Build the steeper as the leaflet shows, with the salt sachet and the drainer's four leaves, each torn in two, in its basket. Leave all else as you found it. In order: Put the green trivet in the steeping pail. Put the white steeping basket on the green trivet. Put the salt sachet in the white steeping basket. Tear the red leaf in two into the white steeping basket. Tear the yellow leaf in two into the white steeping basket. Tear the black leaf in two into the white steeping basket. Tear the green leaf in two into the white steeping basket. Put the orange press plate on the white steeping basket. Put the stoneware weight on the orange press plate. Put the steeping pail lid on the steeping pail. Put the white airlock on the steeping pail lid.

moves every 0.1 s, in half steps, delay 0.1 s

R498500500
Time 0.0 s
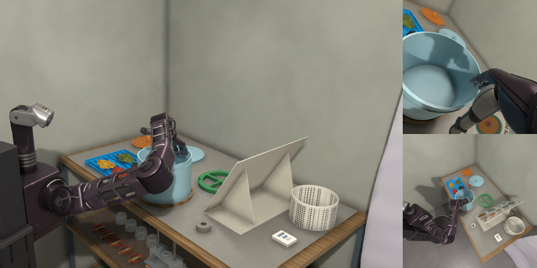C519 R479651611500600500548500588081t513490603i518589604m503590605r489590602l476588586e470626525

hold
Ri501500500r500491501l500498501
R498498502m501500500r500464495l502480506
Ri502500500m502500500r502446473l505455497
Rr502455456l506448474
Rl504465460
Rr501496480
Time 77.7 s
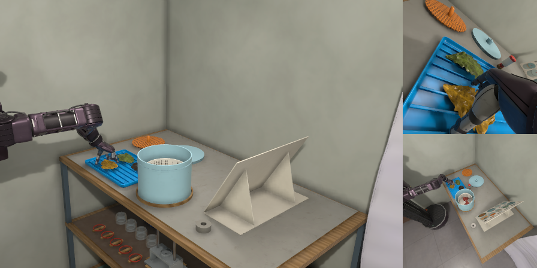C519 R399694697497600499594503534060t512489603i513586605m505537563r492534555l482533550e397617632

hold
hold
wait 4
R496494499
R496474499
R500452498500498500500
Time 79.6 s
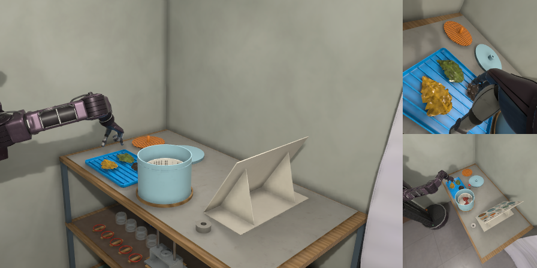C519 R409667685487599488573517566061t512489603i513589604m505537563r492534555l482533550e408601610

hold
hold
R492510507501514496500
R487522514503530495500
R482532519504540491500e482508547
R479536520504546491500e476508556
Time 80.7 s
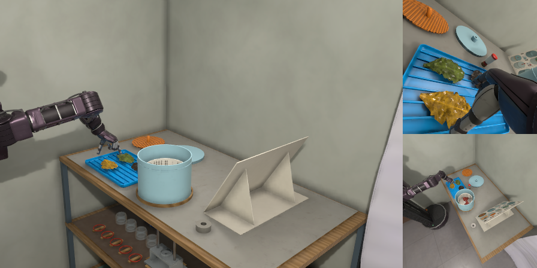C519 R403681693496600498599505516061t512489603i513589604m505537563r492534555l482533550e398604630

R490554508501520496500
R493548503
R496538499
R498520500
hold
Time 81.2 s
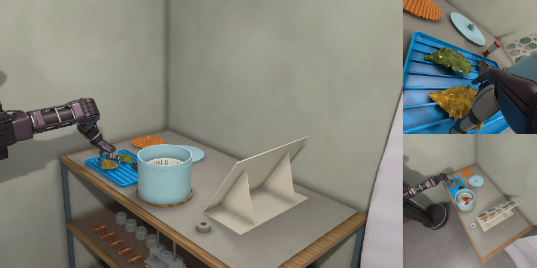C519 R401694695498600499600502503061t512489603i513589604m505537563r492534555l482533550e393613638

hold
R498498500
Rt500510501i499495501
R500498500
R502498500500500498500t500509501i499495501
R502498500t500502500i500499500
R502498498t501506501i500498500m500500499r500500499
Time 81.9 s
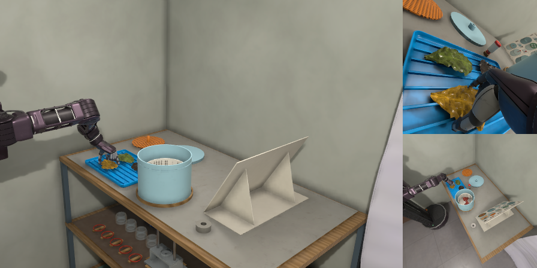C519 R402694695499600500600501504050t512497604i512582606m505537563r492534555l482533550e393614638

R502500498t501508501m500500497r500500498l500500498
R502500500r500500497
Rm500500497l500500498
Rm500500497r500500498l500500498
Rr500501498
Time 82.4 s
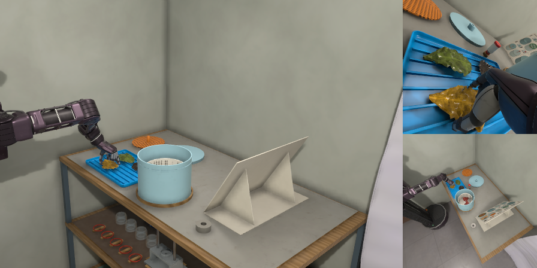C519 R403694695499600500600501504049t512497604i512580606m506537559r492534553l482533548e393614637

Rm500500498l500501498
Rt502507501
Rm500500499
Rr500500499
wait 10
Rt501508501
hold
hold
hold
hold
hold
hold
Rt502507501
hold
hold
Rt501507501
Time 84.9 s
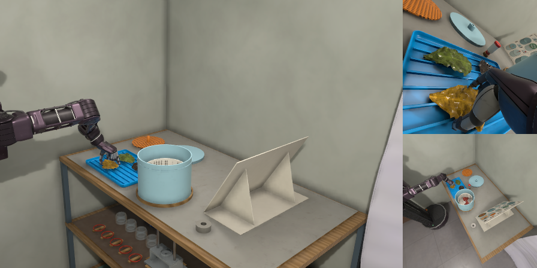C519 R403694695499600500600501504049t512498604i512581606m506537557r492535550l482534545e393614637

hold
hold
hold
Rt499506501
hold
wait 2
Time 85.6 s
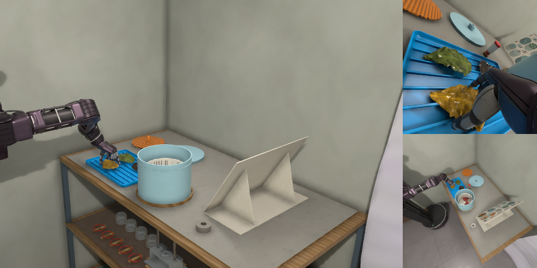C519 R403694695499600500600501504049t513498605i512582606m506537557r492535550l482534545e393614637

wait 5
Ri501498501
hold
hold
Ri500496501
hold
hold
hold
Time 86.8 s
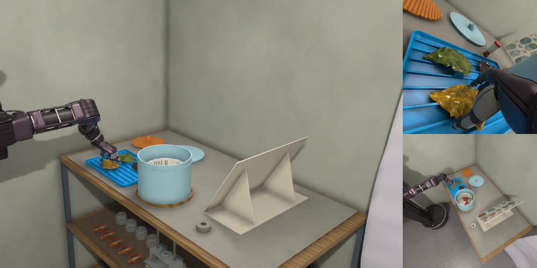C519 R403694695499600500600501504048t512499605i513583606m506537557r492535550l482534545e393614637

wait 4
Rt501505501
hold
hold
hold
Rt500505500
hold
R498496500
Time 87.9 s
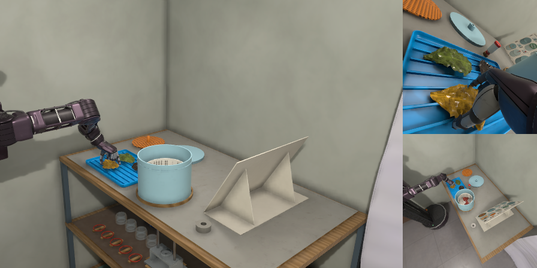C519 R403694695499600500600501504048t513499605i513583606m506537557r492535550l482534545e393614637

R498486500
R498476500i499496501
R496472499
R496476499
R496486499i500496501
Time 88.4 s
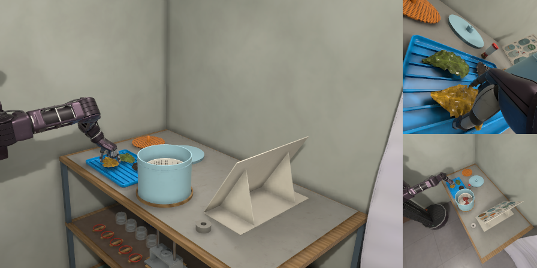C519 R403690695499600500600501504048t513499605i512583606m506537557r492535550l482534545e394612637

hold
R498498502
hold
hold
hold
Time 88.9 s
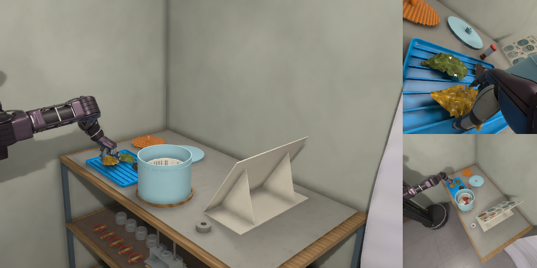C519 R403688695499600500600501504048t513499605i512583606m506537557r492535550l482534545e394611636

Ri501496501
hold
R498494498
R501474496i500496501
R508450493500498500500e507460485
R531432480500494500500e512434472
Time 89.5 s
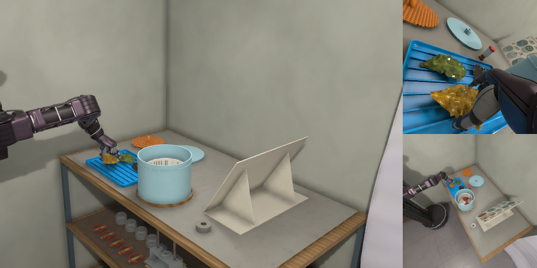C519 R403685694499600500600501504048t513499605i513583606m506537557r492535550l482534545e394610636

R552424466500490500500e523428450
R566420459500488500500e530438433
R569422455500488500500e532452427
R571422455500488500500e530462423
R571422455500488500500e529472420
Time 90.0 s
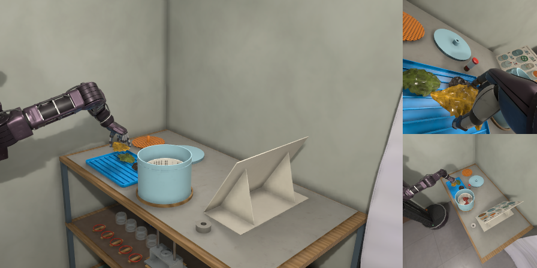C519 R418666685499600500599501513048t513499605i513583606m506537557r492535550l482534545e400594622

R571424454500488498500
R572428450498488498500
R573436442498486498500
R575448436500486500500
R577464426500484500500
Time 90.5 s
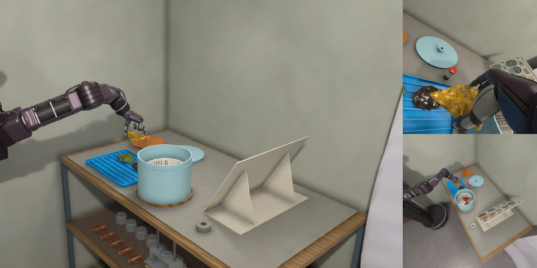C519 R438648671499600500597501525048t513499605i513583606m506537557r492535550l482534545e406588601

R576480420500484498500
R573496415500484498500e516538413
R571504413500484498500
R570508410500486500500
R567514412500486500500
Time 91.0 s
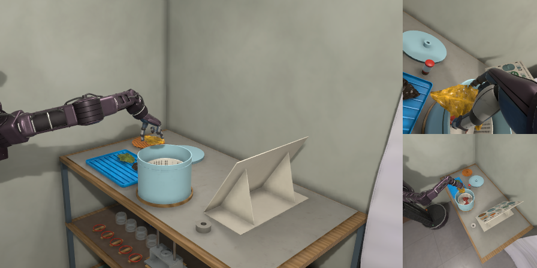C519 R458645650500600500592500539048t513499605i513583606m506537557r492535550l482534545e410595580

R559534422498486502500
R550558437497488504500
R532580464497494505500
R517594485494498507500e508526520
R507596497494500507500
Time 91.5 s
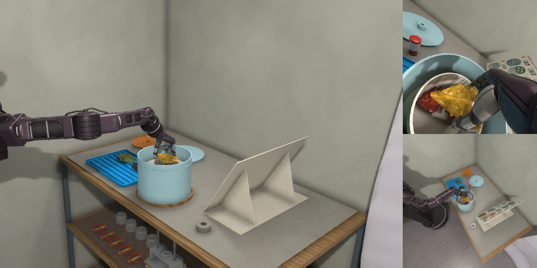C519 R471659634495600498588505547048t513499605i513583606m506537557r492535550l482534545e411604570

R504588503496502507500
R502578502496500507500
R502564502497500505500
R500536502
R498512502
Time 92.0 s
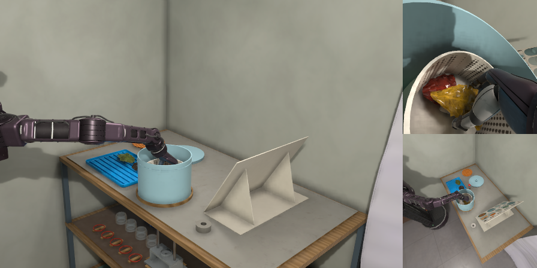C519 R472680634489599494588513547048t513499605i513583606m506537557r492535550l482534545e413612578

hold
hold
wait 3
Rt500506501i500494501
Rt500512501i500488502m500500499
Rt500515501i500485502m500500498r499501498l500500499
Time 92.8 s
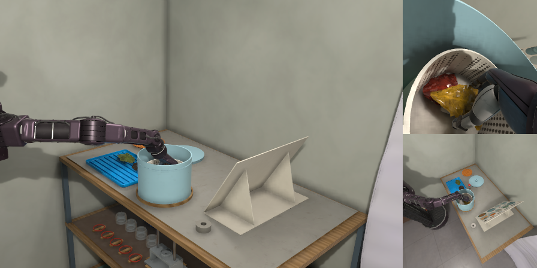C519 R472681634489599495588512547048t513499605i513583606m506537557r492535550l482534545e413613578

Rt500515501m500500498l500501498
Rt500515500m500500498
Rt501508499i501494499m500501498r500501498
Rt500494499i500511498m500500508r500498507l501498506
Rt500494499i500504497
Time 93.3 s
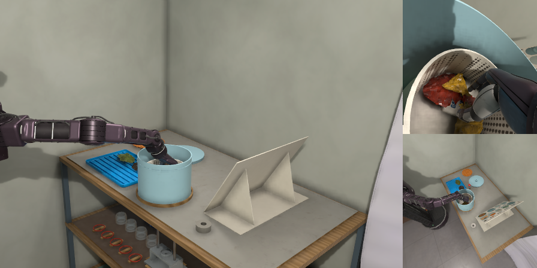C519 R472681634489599495588512547024t513515605i513567608m506537554r491536548l482535543e413613578

Rt500487500i500499498
Rt500497500i500487498m500500501r500500501l500500501
Rt500501500i500498500m500500501r500500501l500500501
Rt500510499i500498500m499500500
Rt500502500i500505501m500500501
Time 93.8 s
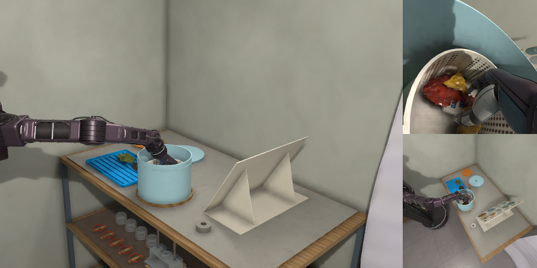C519 R472681634489599495588512547031t513507605i513564605m506537562r491534555l482533549e413613578

Ri500503500
hold
hold
hold
hold
R496464499500500498500t500488500i500512500
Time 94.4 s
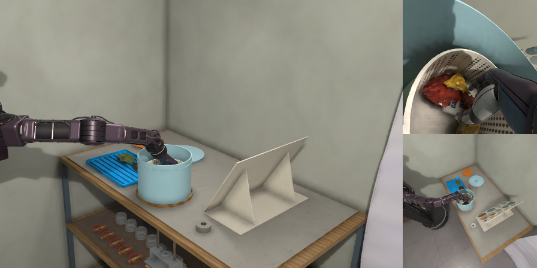C519 R472681634489599495588512547031t513509605i513569605m506537563r491533556l482533550e413613578

R496428499501500494500t500480498i500518499
R496402499504500491500t500482498
R496392501504500491500i500510498
R492386507504498491500i500504499
R487392516504496491500
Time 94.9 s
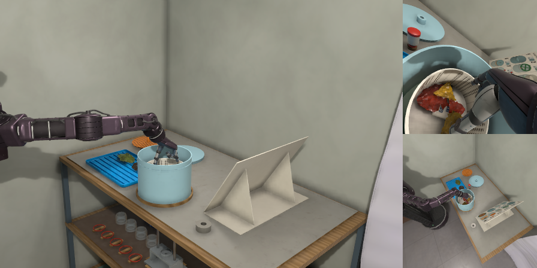C519 R472660634495600497588505547060t513490603i513588604m506537563r491533556l482533550e412606573

R470422545503492495500
R452452576500488500500
R442476594497486504500
R441488598497484504500
R441504596497484504500e500486567
